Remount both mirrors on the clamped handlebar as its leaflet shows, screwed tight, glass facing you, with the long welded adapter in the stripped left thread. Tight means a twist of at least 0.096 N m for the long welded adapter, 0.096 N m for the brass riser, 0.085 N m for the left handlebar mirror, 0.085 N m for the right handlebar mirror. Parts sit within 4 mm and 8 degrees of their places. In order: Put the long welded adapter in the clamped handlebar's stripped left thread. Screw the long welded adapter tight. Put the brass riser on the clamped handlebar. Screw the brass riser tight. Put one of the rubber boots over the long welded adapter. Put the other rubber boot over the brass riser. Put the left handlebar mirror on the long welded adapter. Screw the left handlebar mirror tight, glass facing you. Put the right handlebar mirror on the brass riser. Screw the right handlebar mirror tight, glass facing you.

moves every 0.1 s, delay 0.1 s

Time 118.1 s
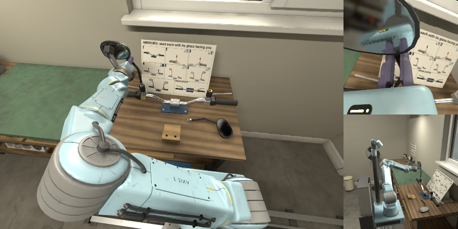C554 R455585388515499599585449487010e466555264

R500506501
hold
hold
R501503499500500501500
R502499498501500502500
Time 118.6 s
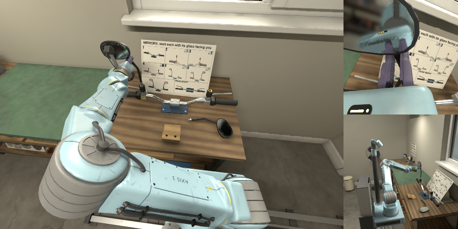C554 R455585389514499599585449487010e465555265

R502496498502501502500
R502494498502501501500
R501495498
hold
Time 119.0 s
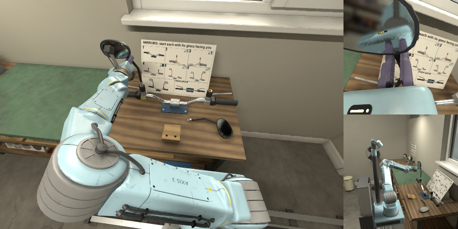C554 R456584388515496599585450485010e465555263

hold
hold
R499501499
R498503499501501500500
R498504500
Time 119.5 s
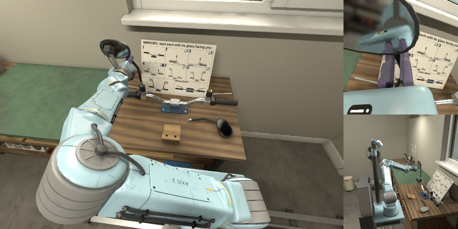C554 R456584387515496599585450485010e465555263

R498504502
R500503502
R500503500
hold
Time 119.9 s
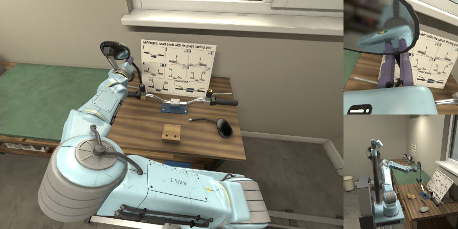C554 R455586388516496599585450484010e464557264

hold
R500500500500500501500
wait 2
R500504500
R500508500
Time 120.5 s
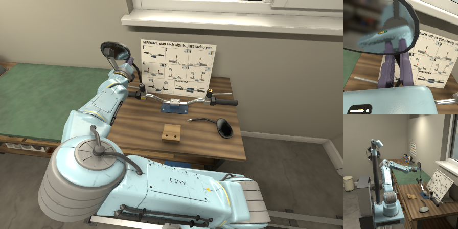C554 R455586388516496599585450484010e464558264

hold
R500503501
hold
hold
R501502502500507501500
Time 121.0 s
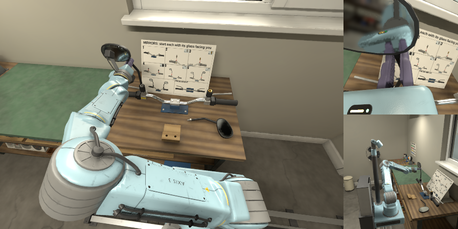C554 R455588388516495599585450484010e463559264

R501502503500512501514
R501502503500509501500
hold
hold
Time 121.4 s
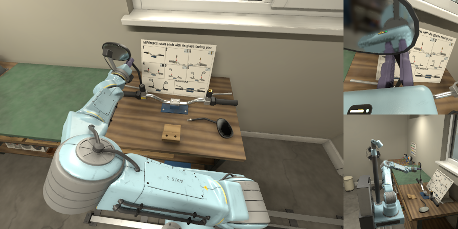C554 R455588389528495596582450473010e462561266

hold
hold
hold
hold
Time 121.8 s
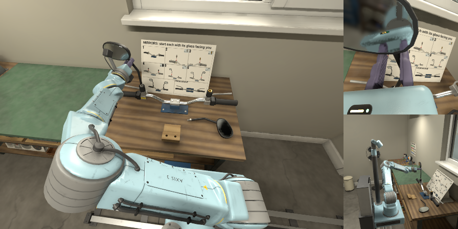C554 R456588389528495596583451473024e462561266

hold
R500500500
R501499498
R499499488
R496498478499499499476
R495498476496496495500e508488478
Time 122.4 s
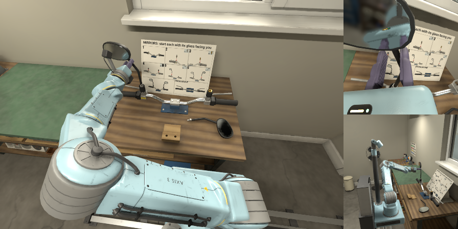C554 R455588385527495596583450474024e462560264

R498497481493492491500e514481481
R501496487489487487500
R504495493486483483500
R505495496484482482500
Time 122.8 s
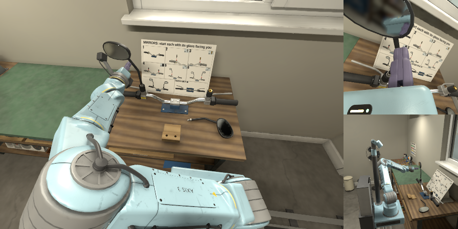C554 R455585377509508599574433498000e472547256

R504494496484481482500
R504494496485481482500
R504494496485482482500
R503495497487485485500
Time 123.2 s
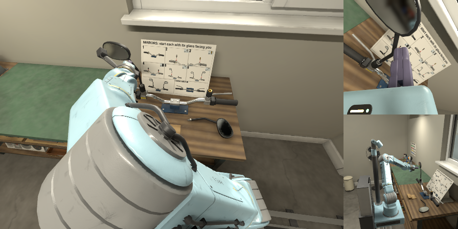C554 R456583375487532594548419534000e490532259

R502496498490488488500
R501497498491489489500e482512486
R500496497491488488500e484511490
R504495497488486486500e493505500
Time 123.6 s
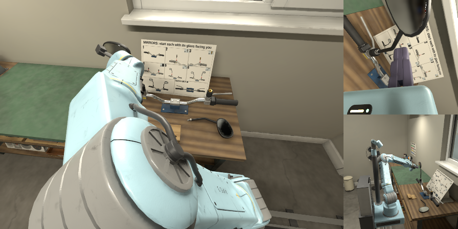C554 R457581374478549585525419553000e486534255

R504495496485483483500e502498509
R504495496485482482500e508494516
R505495496485482482500e510494521
R504495496484481482500e509495524
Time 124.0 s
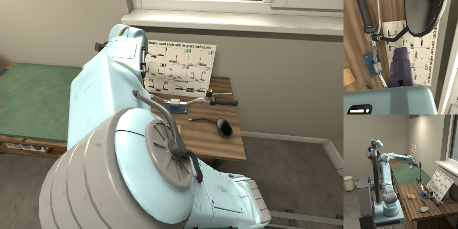C554 R459579373474569567494429570000e487533258

R504494496484481481500e508496528
R504494496484481481500e506499530
R504494496485483483500
R503495497487485486500
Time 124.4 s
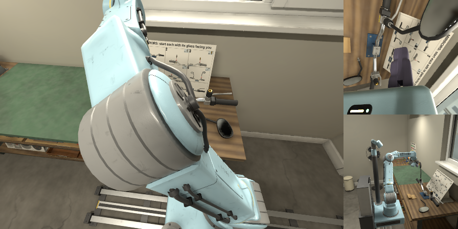C554 R461577370483591539452458577000e491532272

R496497500491489489500
R480499506
R468500514
R468500522
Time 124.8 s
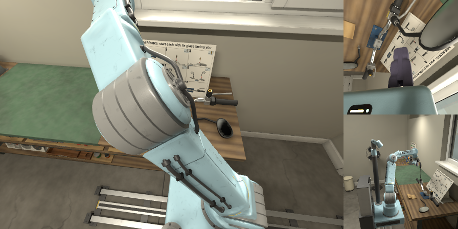C554 R456576372489595530441470575000e489535279

R476500526
R485501525
R493501524500499501500
R500500526
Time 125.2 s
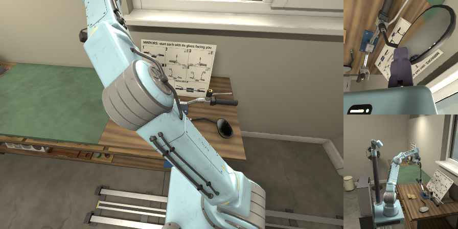C554 R447576384489595529441470575000e484547296

R509499530500500500500
R521500532
R533500528
R543500515
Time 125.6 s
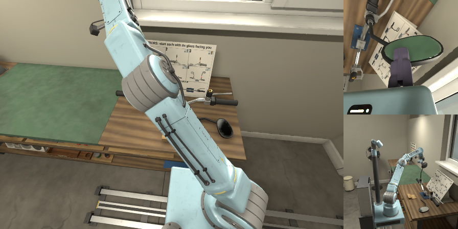C554 R454576395489595529441471575000e487551307

R546499498e511476479
R539499478
R529500469
R518500473
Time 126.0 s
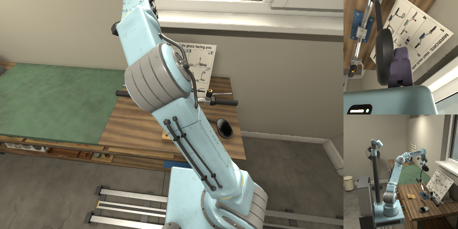C554 R471576392488595529441470575000e492542300

R507500483
R501501493
hold
hold
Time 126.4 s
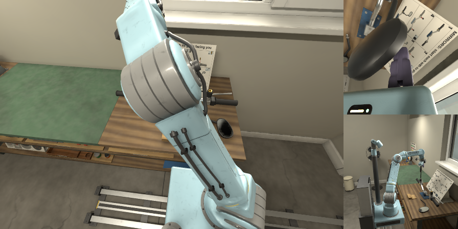C554 R474576385489595529441470575000e495536291

R499500491
R497500481
R490500473
R481500472
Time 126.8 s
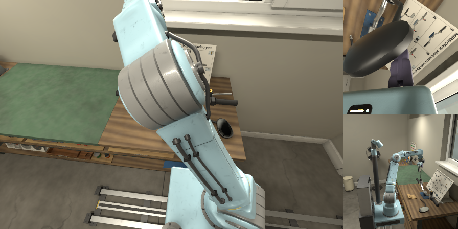C554 R473576380489595529441470575000e495534287

R467500477
R456500486e480513495
R453501504e475523514
R458500521e477529533
